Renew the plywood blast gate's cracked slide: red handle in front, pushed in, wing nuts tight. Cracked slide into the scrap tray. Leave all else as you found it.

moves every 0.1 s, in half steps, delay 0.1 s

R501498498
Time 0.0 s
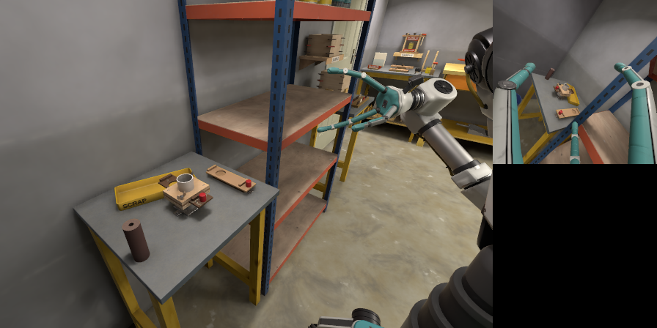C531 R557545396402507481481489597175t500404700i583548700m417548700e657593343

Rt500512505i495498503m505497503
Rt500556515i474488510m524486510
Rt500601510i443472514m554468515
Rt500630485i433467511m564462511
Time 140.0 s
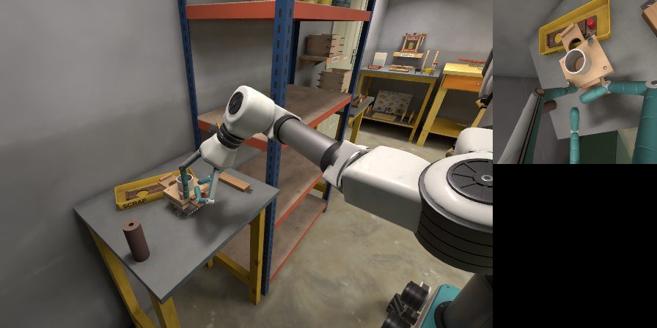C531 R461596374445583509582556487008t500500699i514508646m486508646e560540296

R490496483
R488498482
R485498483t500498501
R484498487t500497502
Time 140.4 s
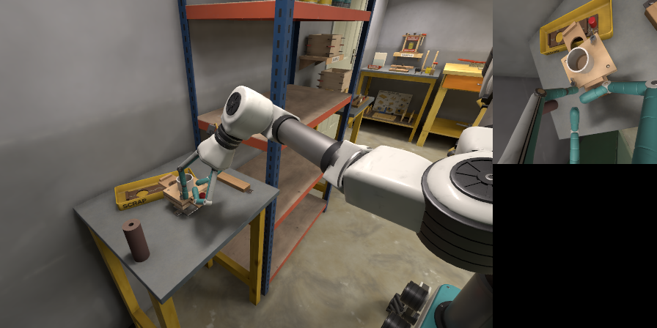C531 R460596373445583509582556487010t500503698i514508646m486508646e560540296

R482498490
R482498497t500493503
R480498500t500490504
R481500503t500488505
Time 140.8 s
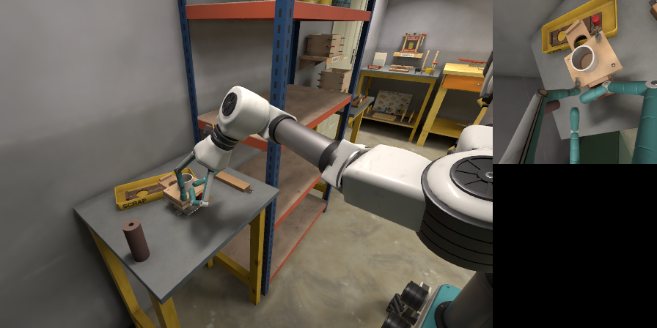C531 R458596372445583509582556487013t500508697i514508646m486508646e560539296

R504498500500500500500t500486506
Rt500485506
Rt500483506
Rt500484505
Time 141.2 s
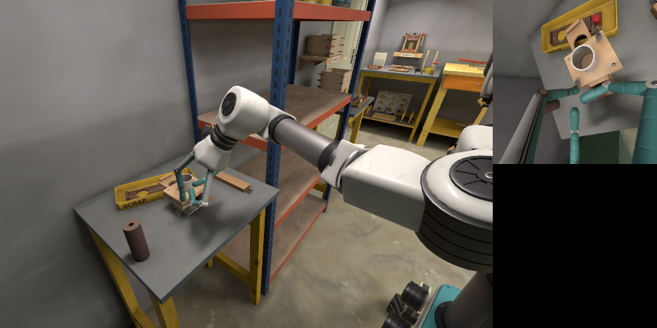C531 R459596372445583509582556487011t500505698i514508646m486508646e559539296

Rt500484505
hold
R495490502t500485505
R495474502t500484505
R495454507
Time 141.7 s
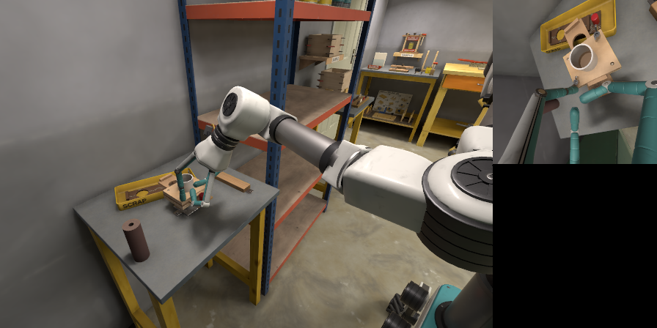C531 R459596371446583509582555487010t500502699i514508646m486508646e560539296

R498428516t500484505
R502424542499498502500
R513446577500494500500t500506498e451478545
R520468608500492500500t500512496
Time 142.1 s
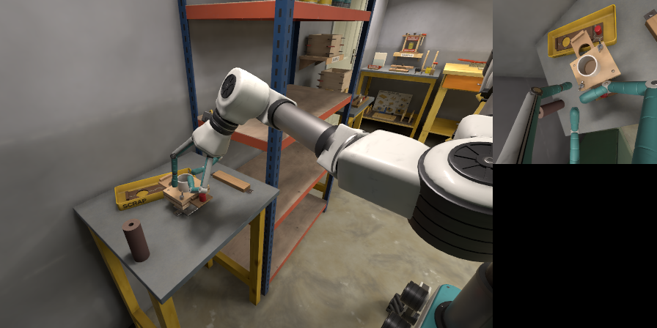C531 R459587375445583509582556488017t500487704i514508646m486508646e557536297

R521486626500492500500t500511496
R520498623500492500500t500506498
R519508605
R514524575499494502500
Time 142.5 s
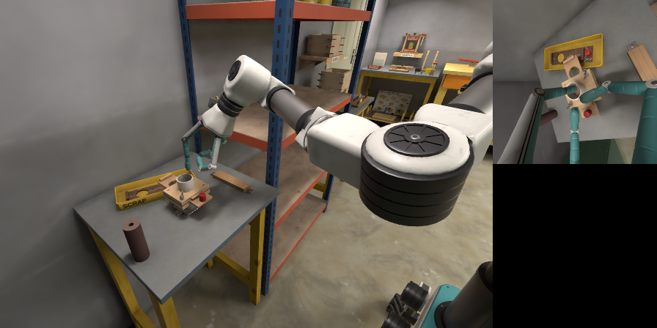C531 R462585396445583506583555492008t500500700i514508646m486508646e546536311

R509540545
R509550521
R505548509502500501500
R504536502
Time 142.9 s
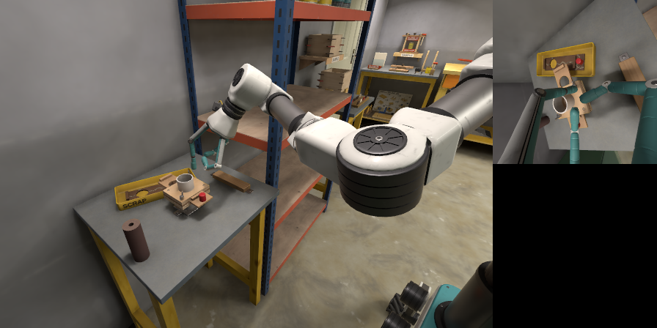C531 R463592401444583505583556493008t500500700i514508646m486508646e545540316

R503522499
R503508499
hold
hold
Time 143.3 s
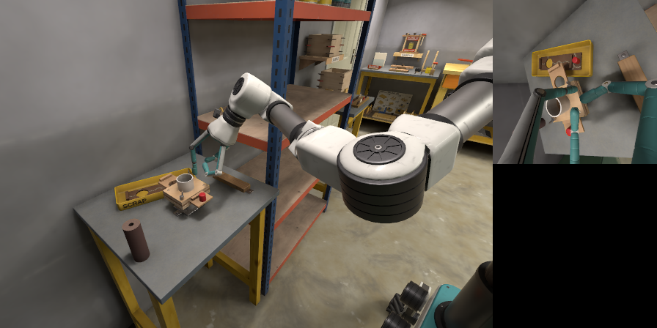C531 R463595401444583505583556493008t500500700i514508646m486508646e546542316

R501498487
R497498475
R487496469
R478496474
R469496485e491488507
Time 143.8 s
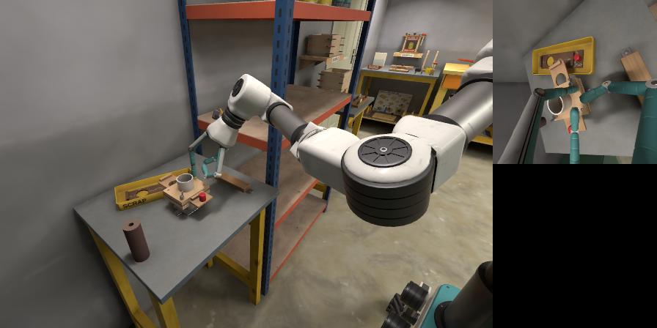C531 R462596398444583505583556493008t500500700i514508646m486508646e547542314

R465498496
R470498514t500497501
R478498528t500495502
R492498536t500493503
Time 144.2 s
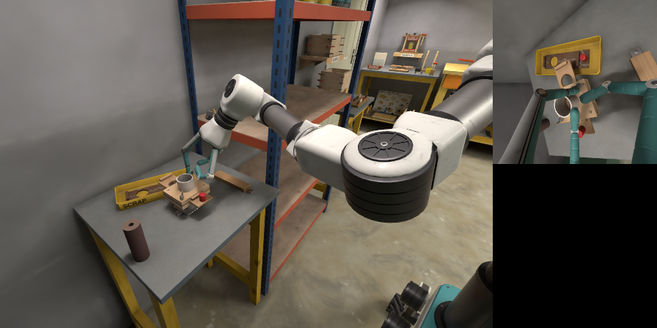C531 R457595397444583505583556493011t500504698i514508646m486508646e545540316

R509498541t500494502
R525496534
R536496524
R541496506t500501500
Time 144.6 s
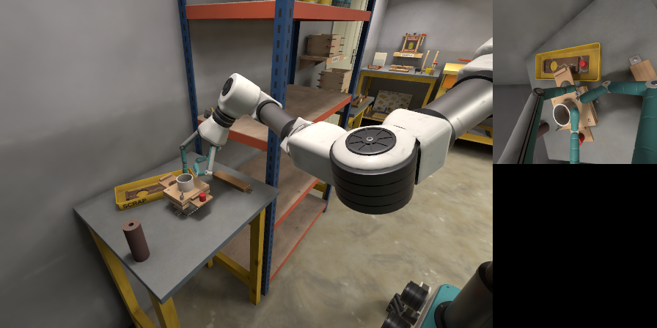C531 R457596402444583505583556493011t500496701i514508646m486508646e544541319

R539498490t500503499
R530496476t500505499
R516496466t500507498
R500496463t500508497
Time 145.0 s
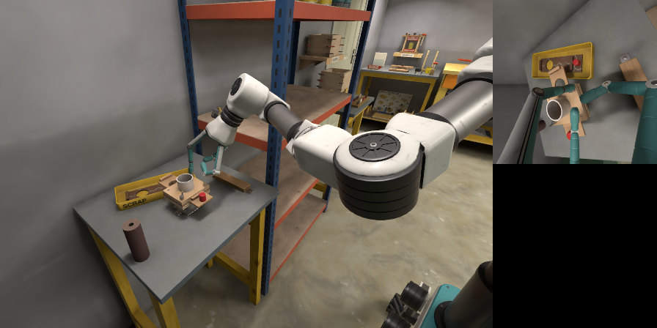C531 R461596402444583506582556493012t500494702i514508646m486508646e545542317

R482496464t500507497
R471498477
R465498490
R466498508t500498501
